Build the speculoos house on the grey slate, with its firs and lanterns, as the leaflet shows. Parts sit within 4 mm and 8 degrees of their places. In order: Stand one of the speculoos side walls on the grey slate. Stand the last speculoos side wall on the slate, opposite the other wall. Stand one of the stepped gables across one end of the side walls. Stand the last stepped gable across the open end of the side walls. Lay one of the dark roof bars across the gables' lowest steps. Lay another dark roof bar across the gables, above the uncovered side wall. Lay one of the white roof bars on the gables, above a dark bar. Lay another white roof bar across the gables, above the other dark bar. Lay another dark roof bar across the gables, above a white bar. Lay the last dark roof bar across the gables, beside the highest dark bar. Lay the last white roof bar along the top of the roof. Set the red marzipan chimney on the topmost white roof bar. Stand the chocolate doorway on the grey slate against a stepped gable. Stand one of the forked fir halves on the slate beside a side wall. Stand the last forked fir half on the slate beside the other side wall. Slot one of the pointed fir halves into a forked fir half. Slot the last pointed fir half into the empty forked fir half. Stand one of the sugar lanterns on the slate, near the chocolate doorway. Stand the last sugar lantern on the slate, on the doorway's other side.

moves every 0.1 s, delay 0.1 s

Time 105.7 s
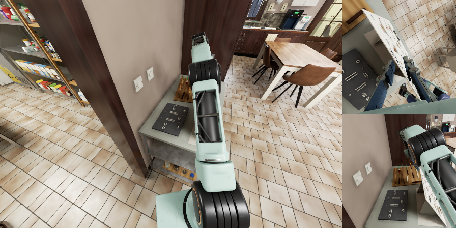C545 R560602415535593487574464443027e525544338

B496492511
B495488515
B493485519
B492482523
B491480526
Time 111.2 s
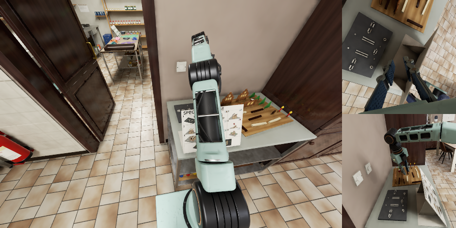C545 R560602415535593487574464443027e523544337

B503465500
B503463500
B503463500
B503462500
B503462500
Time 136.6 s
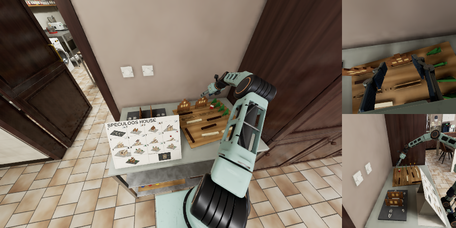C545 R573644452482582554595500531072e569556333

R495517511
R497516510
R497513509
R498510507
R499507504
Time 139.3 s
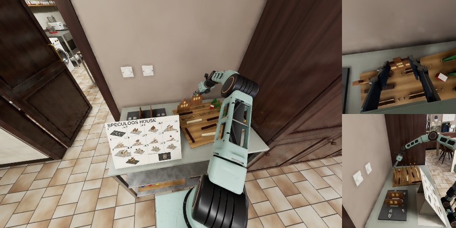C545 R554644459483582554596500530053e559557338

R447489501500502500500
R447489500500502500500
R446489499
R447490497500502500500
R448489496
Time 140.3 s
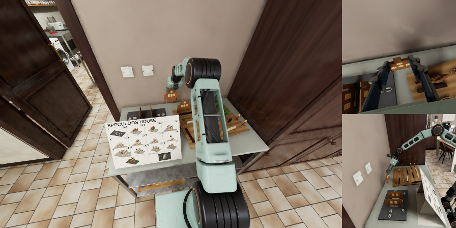C545 R497633454487582555597500524053e522541336

R449490483499502500500
R450490481
R451490479500501500500
R452490479500502500500
R451490478500502500500
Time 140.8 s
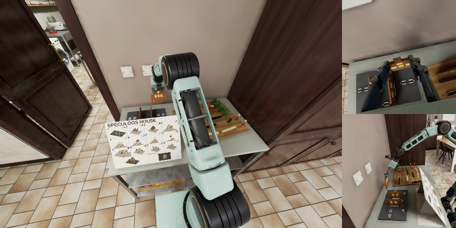C545 R470627444488582556598500520053e504536328

R451493478500502500500
R453497478500502500500
R461503483
R471510487
R485512493500500500500
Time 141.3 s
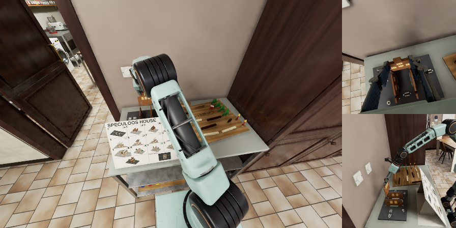C545 R446626433490582556598500517053e488536320

R494509497
R499504500
hold
R500500500
hold
R500500499
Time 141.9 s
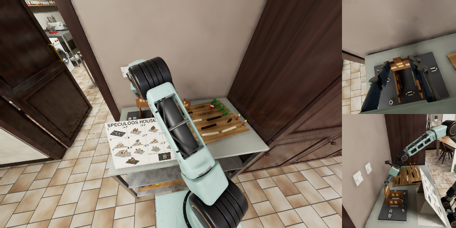C545 R444629432490582556599500517053e485538319

R500503497502500500500
R500507496504500500500
R500511496
R501513498
R501517500
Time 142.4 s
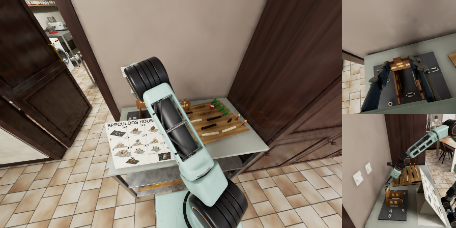C545 R444633430490580559599499517053e483537317

R501520500
R500520500
R500517500
R500516500
R500516500
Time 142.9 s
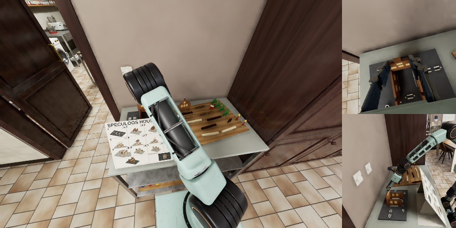C545 R444643430491580559599499517053e481541319

R500518500
R500519500
R500515500
R500510499
R500505500
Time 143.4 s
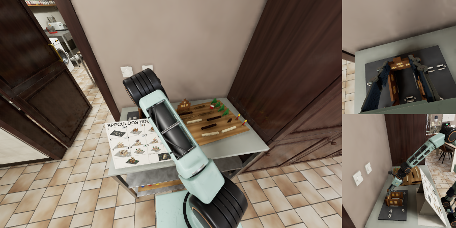C545 R444652430490580559599499517053e478546321

hold
R500501500
hold
R500501500500500500515
hold
R500501500
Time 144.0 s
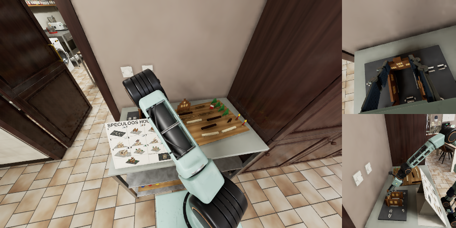C545 R444652430490580559599499517058e478547322

hold
R500498499
R501491494
R504482489500500500504
R514471492499499500500
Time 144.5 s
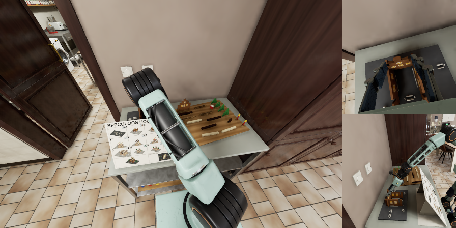C545 R444650428490580559599499517068e478545321

R527467500497499499500
R541475506495498499500
R548486508495498499500
R553493509495497499500
R554498509494497499500
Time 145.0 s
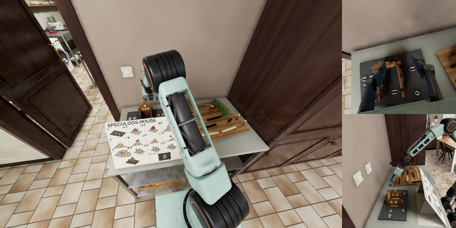C545 R463638430490584554598499520072e494533321

R555500509494498499500
R554501509495498499500
R553502508495497499500
R554502508494497499500
R555502509494497499500
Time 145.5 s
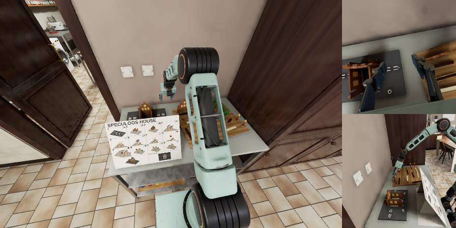C545 R492638434489589544597499525072e516532328

R554502509495497499500
R554503509495498499500
R552503508495498499500
R544505507496498499500
R535506507497498499500
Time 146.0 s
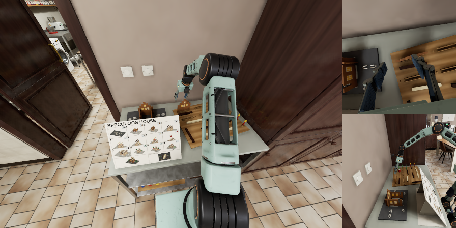C545 R521639439489593535595500530072e533538333

R520507506498499499500
R510507504
R503504502
hold
hold
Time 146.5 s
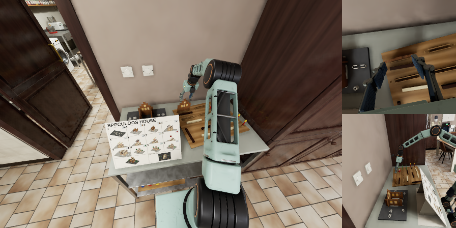C545 R529642441489594532595500531072e538544337

hold
R500508502
R499516504499500500500
R498522507
R498521507
R498516505
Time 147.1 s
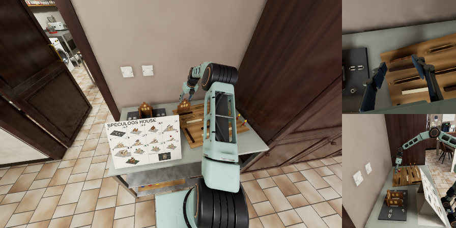C545 R528648443489594531595501531072e538548339

R498509503
R499504502
hold
hold
R500500499500499500474
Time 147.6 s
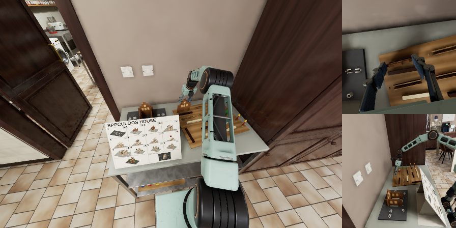C545 R528653444489594531595500531072e538552342

hold
R500500500
hold
hold
hold
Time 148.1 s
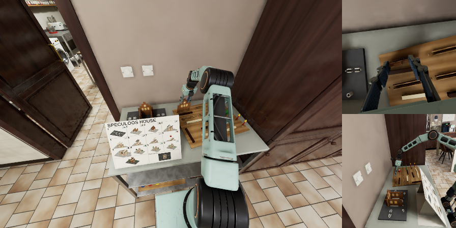C545 R528653444489594531595500532053e538552342

hold
R500501500500500500490
hold
hold
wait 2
R499491500
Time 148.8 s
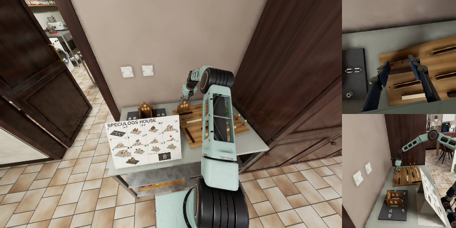C545 R528653444489594531595500532053e538552342

R496481499500501500500
R483474493
R468473486500502500500
R459474481500502499500
R456475480500502499500
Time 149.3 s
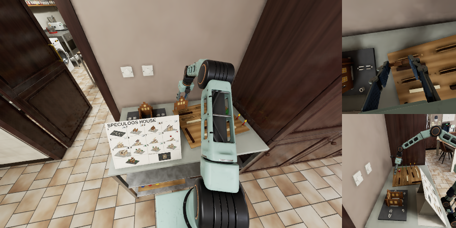C545 R518642440490594532595500530053e534544337

R455476479500502500500
R453476479499503500500
R453479479499503500500e478483484
R451482478500502500500
R451486477500502500500
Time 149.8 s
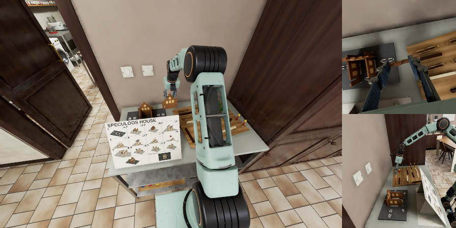C545 R493630429492594532597500525053e520532328

R450489477499503500500
R450494478499503500500
R450496478500502500500
R448499477500502500500
R450501477500503500500
